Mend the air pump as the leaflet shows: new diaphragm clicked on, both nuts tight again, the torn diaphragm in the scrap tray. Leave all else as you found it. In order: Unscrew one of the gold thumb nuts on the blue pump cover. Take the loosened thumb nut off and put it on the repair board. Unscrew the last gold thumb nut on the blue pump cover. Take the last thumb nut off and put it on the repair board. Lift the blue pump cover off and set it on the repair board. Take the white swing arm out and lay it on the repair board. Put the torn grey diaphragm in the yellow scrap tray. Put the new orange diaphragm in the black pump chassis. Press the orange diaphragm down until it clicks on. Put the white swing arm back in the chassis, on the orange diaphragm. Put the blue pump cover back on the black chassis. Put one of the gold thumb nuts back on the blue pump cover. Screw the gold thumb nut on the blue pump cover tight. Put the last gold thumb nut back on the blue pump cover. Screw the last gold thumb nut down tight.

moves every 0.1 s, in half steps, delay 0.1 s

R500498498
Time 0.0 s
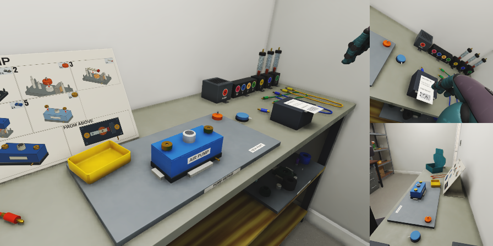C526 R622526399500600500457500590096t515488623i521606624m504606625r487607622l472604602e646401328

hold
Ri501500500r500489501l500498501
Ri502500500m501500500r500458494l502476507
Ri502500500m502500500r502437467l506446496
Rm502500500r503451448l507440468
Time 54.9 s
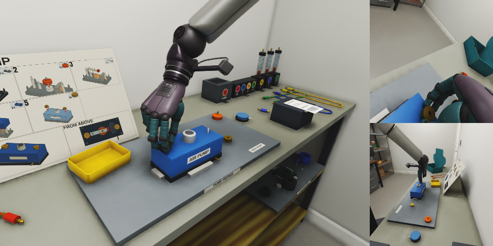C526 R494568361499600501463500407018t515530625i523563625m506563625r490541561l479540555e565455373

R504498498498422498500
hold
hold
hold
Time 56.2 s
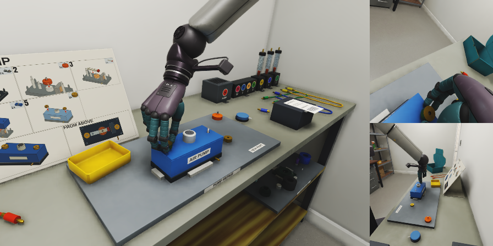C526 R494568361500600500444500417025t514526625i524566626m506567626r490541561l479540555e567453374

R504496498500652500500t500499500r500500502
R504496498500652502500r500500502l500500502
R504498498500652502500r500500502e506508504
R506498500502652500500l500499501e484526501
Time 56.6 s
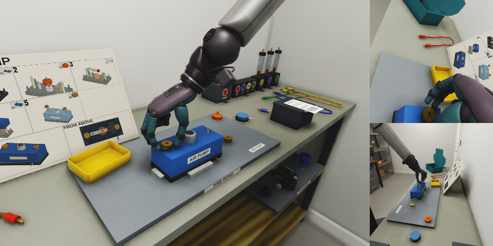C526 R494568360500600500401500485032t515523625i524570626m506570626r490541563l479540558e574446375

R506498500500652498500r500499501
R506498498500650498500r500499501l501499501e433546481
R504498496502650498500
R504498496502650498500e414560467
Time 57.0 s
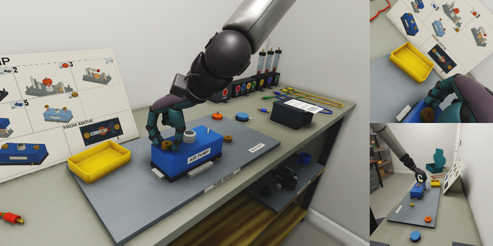C526 R493568361499600499422500563032t515523625i524570626m506570626r490541565l478539559e570451374

R504498496502652498500
R504498496500652498500
R504498494500652498500e429574460
R502498494500650498500
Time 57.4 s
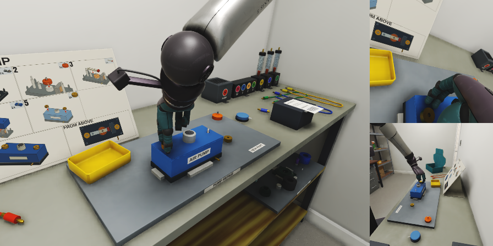C526 R493568361499600500504500600032t515523625i524570626m506570626r490540566l479539560e554463368

R502498494500650498500
R502500496500650498500
R504500498498648498500t500507500i500494500m500494500
R504500498498636500500
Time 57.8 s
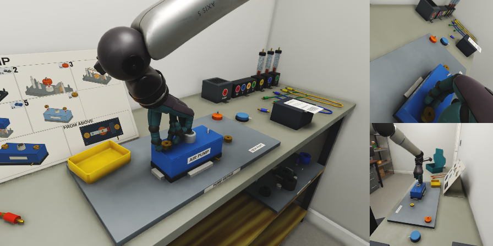C526 R493568361499600500577500564031t515524625i524569626m506570626r490540566l479539560e547474363

R506500498500612500500t500507499i500494499m500494499
R504500498500548500500t500507499i500494499m500494499
R502500498500478500500t501501500i500495500m500499500e500500500
R500498498500416500500t502504499i499500500m500499499
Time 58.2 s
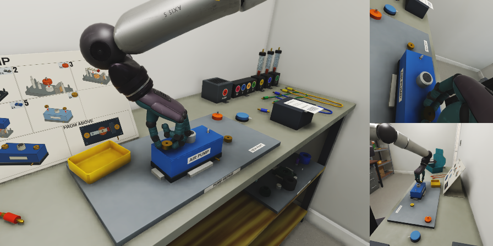C526 R494568361500600500598500517019t514529625i524562625m506564626r490540566l479539560e546479361

R500498496500378500500t502506498i499500499m500498498r500500498l500500498
R502500496500360500500t500506498i499499499m500498499r500500497l500500497
R502498498502352500500t499504499i500497499r500500497
R504498498502350500500r500500497l500501498e542432531
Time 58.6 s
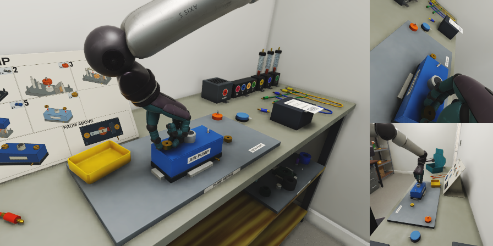C526 R493568361499600500569501572019t516530624i523564625m506565625r490540563l479539557e549470364

R504498496502350498500
R504498496502350498500
R506498496500350500500e573432538
R506498496500350500500
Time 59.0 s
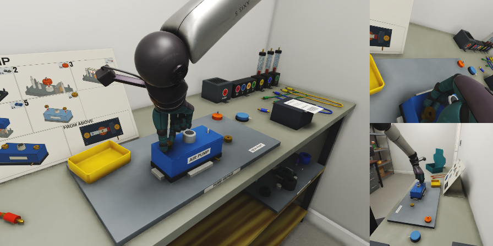C526 R493568361500600500493500600019t515529625i524562625m506564625r490540561l478540556e558459370

R508498497500350500500e591444539
R508498499500350500500t499505499i499500500r500501499l500500499e588450533
R508498499500350500500e576454524
R506498500500350502500
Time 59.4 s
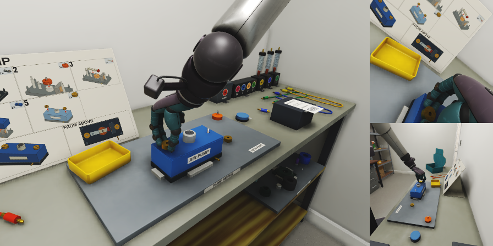C526 R494568360500600500422500562019t515529625i523563625m506564625r490541561l478540555e571450375

R506498500500350502500
R506498502500350502500
R506498502500350500500
R506498504500350500500e470528496
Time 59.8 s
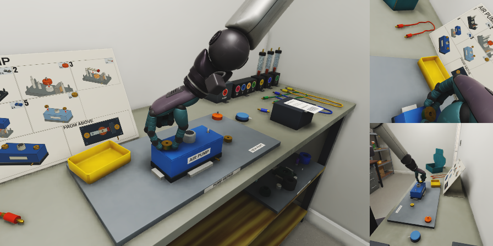C526 R494568360500600501401500484019t515529625i523563625m506564625r490541560l478540555e574447375

R504498504500350500500
R502498504498350500500
R502498504498352498500
R502498502500366498500
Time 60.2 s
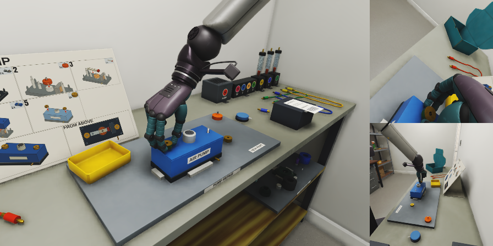C526 R494568361499600501437500423019t515530625i523563625m506564625r490541560l478540555e569452374

R500498500500386498500
R500498500500422500500
hold
hold
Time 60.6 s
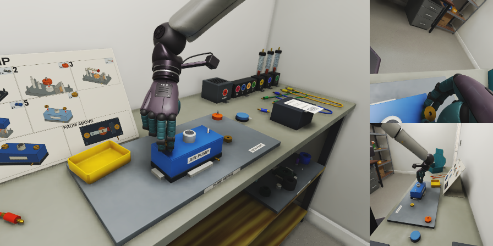C526 R494568361500600501498501400019t515530625i523563625m506564625r490541560l478540555e557460369

hold
hold
hold
hold
R502498498500530500500t499504499i501499500
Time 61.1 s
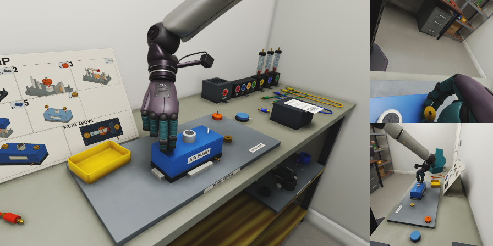C526 R494568361499600500505500400019t515530625i523563625m506564625r490541560l478540555e555462369

R502496498500564500500t500501500i500499500m500499500
R502496498500602500500t500499500i500501500m500501500
R502496498498628500500t500497500i499504500m500503500e578442532
R502496498498642502500t500495500i499506500m500505500
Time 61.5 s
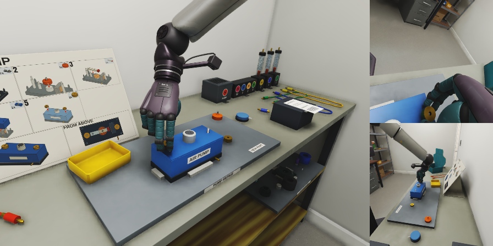C526 R494568361500600501479501402020t515529625i523563625m506565626r490541560l478540555e561458371

R504496498498648502500t500495500i500505500r500500502l500500502
R506496500500650502500t500497500r500499503
R506496500500652500500i501501500r500499504
R506498500500652500500r500499503l501500502
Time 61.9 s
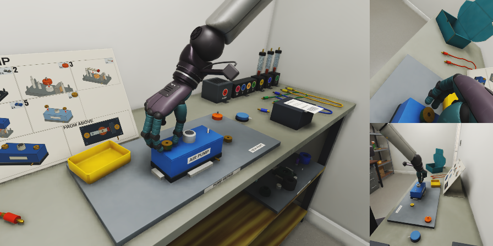C526 R494568360500600500411500455031t515524625i523569625m506570626r490541563l478540557e574447375

R506498498500652500500r500500502e502504502
R506498498502650500500r500500502
R506498498500650500500r500500501l500500501e458538493
R506500498500650498500l500499501
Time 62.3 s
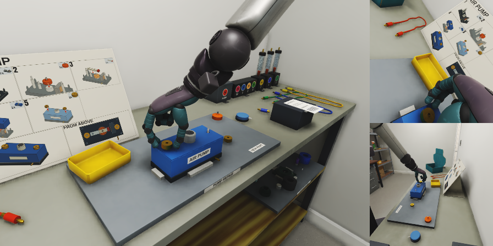C526 R493568361499600499407500536031t515523625i524569625m506570626r490540566l479540558e572449375

R504500496500650498500e420554474
R504500496502650498500
R502498494502650498500e415568463
R502498494502650498500
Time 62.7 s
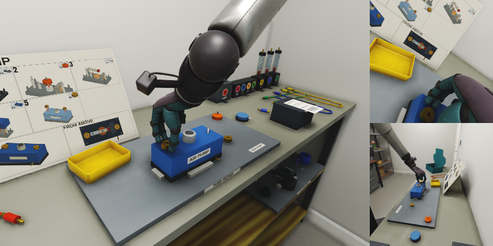C526 R493568361499600499454500589031t515523625i524569625m506570626r490540566l478539559e563455372

R502500494500650498500
R502500496500650498500
R502500496498650498500
R500500496498650500500e460580469
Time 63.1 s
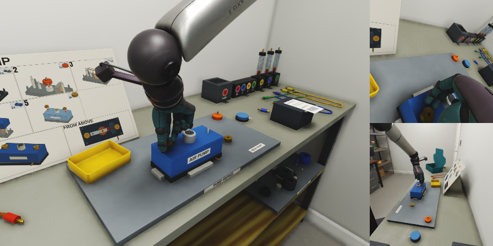C526 R494568361499600500535500594031t515523625i524569625m506570626r490540566l478539559e552465366

R502500496498648500500t500507500i500495500m500494500
R504502498498636498500
R506502500500610498500t500506500i500495500m500494500
R504500498500546498500t500506499i500495500m500494499
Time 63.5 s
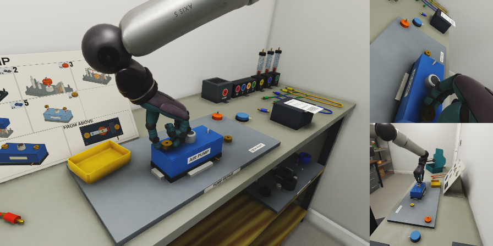C526 R493568361499600500592501539022t515528625i524566625m506565626r490540566l478539559e547477362

R502500498500478500500t501501499i500495500m500499499
R500498498500416500500i500495500
R500498498500380502500t501506499i500498499m500497499r500500499
R500498496500360500500t500507499m500496499r500500498l500501498
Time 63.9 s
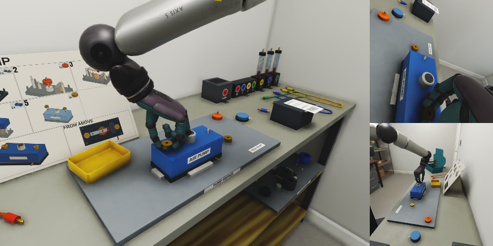C526 R494568361500600500591500541020t515528624i524562626m506564625r490540566l478539559e547475362

R502498496500352500500i499499499r500500497l501500497
R504498496502350500500t499505499i499498499r500500497l501500497e542434531
R504498496502350500500l500501498
R506498496502350500500r500501498
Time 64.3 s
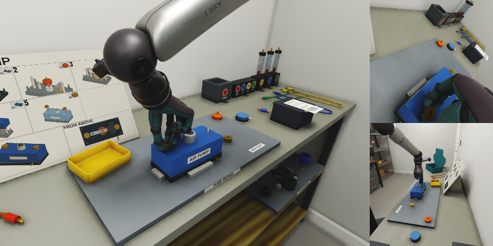C526 R493568361499600500534500594018t515530625i524562625m506563626r490540563l479539556e553464367

R506498496500350500500e573432538
R506498496500350500500
R506498496500350500500e587444537
R506498496502350500500
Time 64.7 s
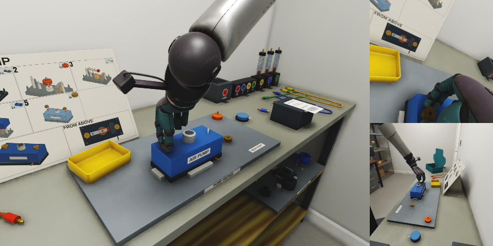C526 R493568361500600500463500593018t515529625i524562625m506563625r490541561l478540555e561456371

R506498498502350500500
R506498498500350500500
R506498500500350500500
R506498500498350502500
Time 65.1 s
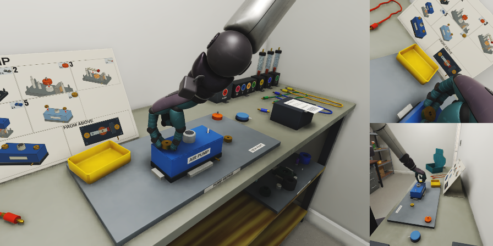C526 R494568361500600501406500535018t515529625i524562625m506563625r490541561l478540555e572448375

R506498502498350502500e498516504
R506498502498350500500
R506498502500350500500
R504498502500350500500
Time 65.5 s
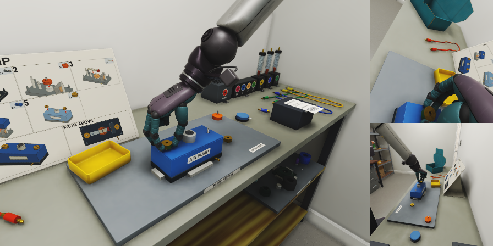C526 R494568361500600501416500446018t515529625i524562625m506563625r490541561l478540555e571449375

R504498502500352500500
R504498502498364498500
R502498500498384498500
R502494500498416498500
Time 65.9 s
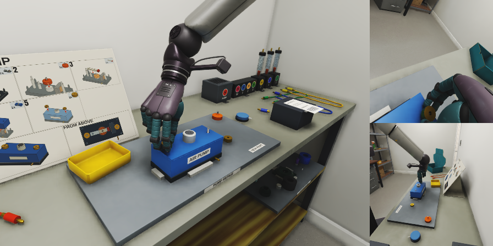C526 R494568361499600501472500404018t515530625i524563625m506563625r490541561l478540555e562457372

R502490498500448498500
R502490498500474498500
hold
R502492498500496500500
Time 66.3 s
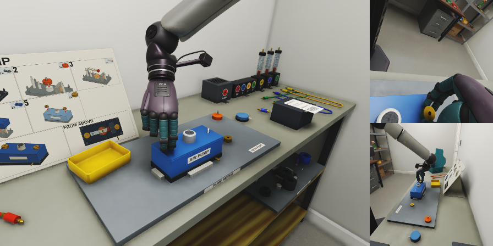C526 R494568361500600500509500400019t515530625i524563625m506564626r490541561l478540556e555462368

R502494498
hold
hold
R502496498500530500500t499503499i500499500m500498499
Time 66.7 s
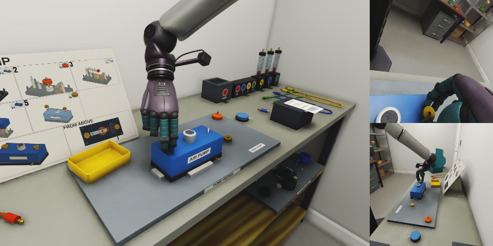C526 R494567361500600500511500401019t515530625i524563625m506563626r490541561l478540556e554462368

R502498498500560500500t499500500i500499500m500500501
R504500498500596502500t500498500i500502500m500502500
R504500500500618502500t500496500i500505500m500504500
R504500500500632502500t501494500i500507500m500506499r500500501l500500501e578442530
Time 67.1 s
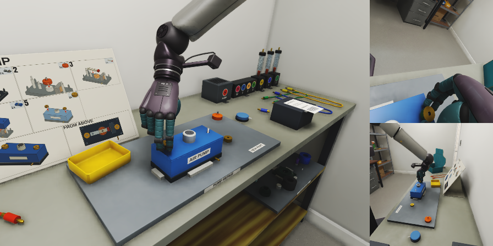C526 R494568361500600501478500403022t515528625i524564625m506565626r490541561l478540556e559459371

R504500498498638500500t500496500i500505500r500500502l500499502
R504498498498640500500i500502500m500502499l501499503
R506498498500640500500r500500502
R506498498500640500500r500500502
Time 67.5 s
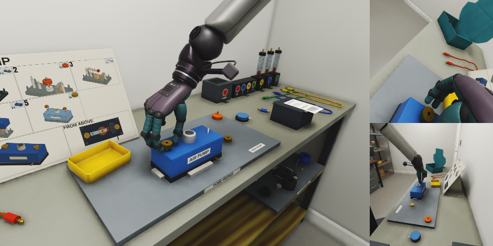C526 R494568361500600500412500452032t515523625i524570625m506570625r490541564l479539558e572448375

R506498498502640500500r500500502l500500501
R506500498500640500500e500510502
R506500498502640500500t500501499
R506500498500640500500
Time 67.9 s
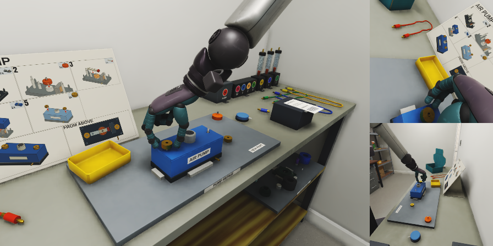C526 R493568361500600499404500527031t515523625i524570625m506570625r490541565l479539559e573447375

R504500496502640500500e441544485
R504500496502640500500
R504500496502640498500
R502500496500640498500e417558464
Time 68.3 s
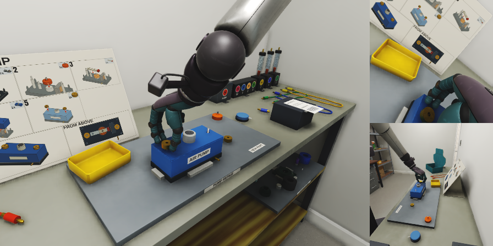C526 R493568361499600500442500581031t515524624i524570625m506570625r490541565l479539559e567452373

R502500494500638498500
R502500494500638498500
R502498496500640498500e437572463
R502498496500640498500
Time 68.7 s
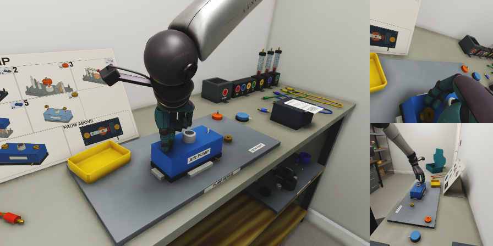C526 R494568361499600500524500597031t515524624i524570625m506570625r490541565l479539559e553463367

R502500496498640498500
R502500496498640500500
R502500498498636500500t500504500i500495500m500496500
R504500498500624500500
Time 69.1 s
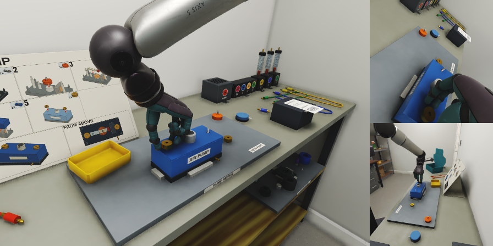C526 R493568361499600500580501560030t515524624i524569625m506570625r490541565l479539559e548471363

R504502500500602498500i500495500m500496500
R504502498500542498500t500503500i500495500m500496500
R502500498500476500500i500495500m500496500
R502498498500414500500t500503500i500495500m500495500e507472509
